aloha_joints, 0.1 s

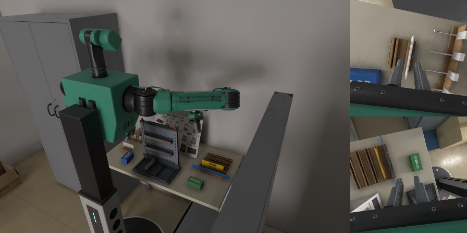R joints 85 55 -109 111 83 -93 -28, 457 -344 351, -27 -30 -92, -96 11 25, 22. L joints 8 24 -32 93 11 -95 120, 464 281 100, 0 27 -96, 100 1 0, 22. Torso joints 922. Base. Camera -706 -856 1149, 76 44 -48, 49 -87 -4
[0.142, 0.423, -0.561, 1.618, 0.200, -1.655, 2.102, 0.20, 1.487, 0.961, -1.903, 1.939, 1.449, -1.623, -0.491, 0.20, 0.922, 0.000, 0.000, 0.000]

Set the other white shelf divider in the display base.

[0.142, 0.422, -0.562, 1.609, 0.198, -1.646, 2.099, 0.20, 1.487, 0.960, -1.903, 1.938, 1.449, -1.623, -0.492, 0.20, 0.922, 0.000, 0.000, 0.000]
